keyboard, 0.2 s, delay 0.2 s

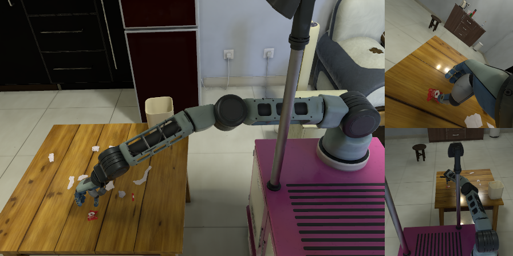R -404 882 713, -9 99 -10, -99 -8 14, 40, tips 12 13 104, 19 66 107, 2 64 106, -11 65 103, -24 66 93. Camera 1517, -3 62 79, 100 4 0

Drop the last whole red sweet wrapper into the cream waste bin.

> d2 f4 i2 q7 l1 z6 index -1 -1 0
